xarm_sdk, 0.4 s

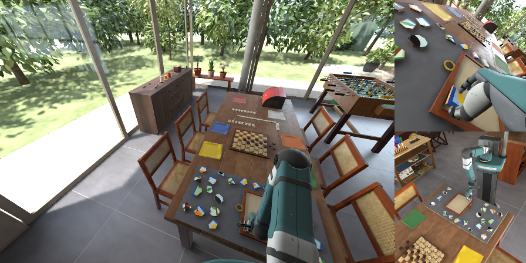R 386 -72 812, -9 10 -99, 92 -37 -12, 23, tips 15 21 124, 15 73 125, 6 45 62. Base. Camera 26 183 1744, 79 9 -61, 11 -99 0
arm.set_servo_cartesian([385.8, -71.8, 811.7, -173.2, -3.7, 68.0])
arm.set_gripper_position(200)
arm.move_thumb(14.8, 21.3, 123.9)
arm.move_index(14.7, 72.8, 125.3)
arm.move_middle(6.1, 44.8, 62.5)
base.move(0.0, 0.0, 0.0)

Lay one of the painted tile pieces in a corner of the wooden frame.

arm.set_servo_cartesian([385.6, -71.7, 799.6, -173.1, -3.7, 68.2])
arm.move_thumb(14.7, 20.0, 124.0)
arm.move_index(14.8, 73.7, 125.2)
arm.move_middle(6.1, 44.8, 62.4)
base.move(0.1, 0.0, 0.0)
